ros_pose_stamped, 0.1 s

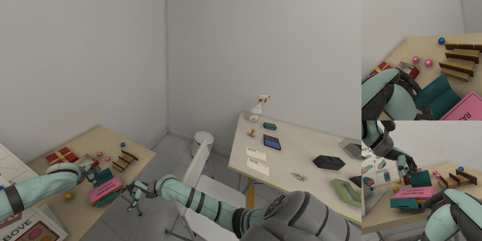R 419 -2 37, -7 86 -51, 100 8 0, 49, tips 12 -3 104, 13 81 106, 5 36 63. L 563 86 67, -6 -24 -97, -99 -8 8, 13, tips 14 -21 91, 14 -57 92, 5 -37 63. Base. Camera 120 -49 617, 67 -47 -58, -54 -84 5
right_pose: {position: {x: 0.4187, y: -0.0017, z: 0.0367}, orientation: {x: -0.589, y: -0.639, z: -0.337, w: 0.362}}
right_gripper: {position: 0.0488}
right_thumb: {thumb_x: 0.0121, thumb_y: -0.0028, thumb_z: 0.1042}
right_index: {index_x: 0.0125, index_y: 0.0809, index_z: 0.1056}
right_middle: {middle_x: 0.0052, middle_y: 0.0364, middle_z: 0.0628}
left_pose: {position: {x: 0.5628, y: 0.0860, z: 0.0671}, orientation: {x: 0.734, y: -0.668, z: 0.060, w: 0.109}}
left_gripper: {position: 0.0131}
left_thumb: {thumb_x: 0.0137, thumb_y: -0.0210, thumb_z: 0.0907}
left_index: {index_x: 0.0142, index_y: -0.0569, index_z: 0.0916}
left_middle: {middle_x: 0.0045, middle_y: -0.0366, middle_z: 0.0626}
base: {forward: 0.0000, left: 0.0000, turn_left: 0.000}

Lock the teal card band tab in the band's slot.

right_pose: {position: {x: 0.4064, y: 0.0150, z: 0.0233}, orientation: {x: -0.590, y: -0.642, z: -0.333, w: 0.359}}
right_gripper: {position: 0.0489}
right_thumb: {thumb_x: 0.0123, thumb_y: -0.0027, thumb_z: 0.1042}
right_index: {index_x: 0.0126, index_y: 0.0812, index_z: 0.1055}
right_middle: {middle_x: 0.0052, middle_y: 0.0363, middle_z: 0.0629}
left_pose: {position: {x: 0.5445, y: 0.0848, z: 0.0712}, orientation: {x: 0.734, y: -0.668, z: 0.059, w: 0.111}}
left_gripper: {position: 0.0129}
left_thumb: {thumb_x: 0.0137, thumb_y: -0.0205, thumb_z: 0.0906}
left_index: {index_x: 0.0142, index_y: -0.0556, index_z: 0.0914}
left_middle: {middle_x: 0.0044, middle_y: -0.0368, middle_z: 0.0630}
